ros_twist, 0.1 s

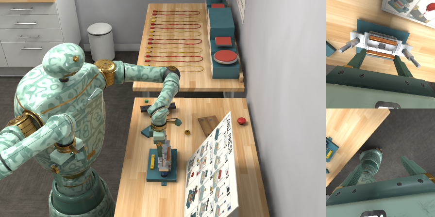R 359 -277 1143, 0 0 -100, 0 -100 0, 110. L 414 182 919, 1 1 -100, 51 -86 0, 79. Base. Camera 1171 -887 2147, -45 65 -61, 84 55 -3

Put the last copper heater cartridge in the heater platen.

right_twist: {linear: {x: 0.000, y: 0.000, z: 0.000}, angular: {x: 0.00, y: 0.00, z: 0.00}}
right_gripper: {position: 0.110}
left_twist: {linear: {x: -0.003, y: -0.001, z: -0.007}, angular: {x: 0.00, y: 0.00, z: 0.00}}
left_gripper: {position: 0.069}
cmd_vel: {linear: {x: 0.000, y: 0.000}, angular: {z: 0.00}}
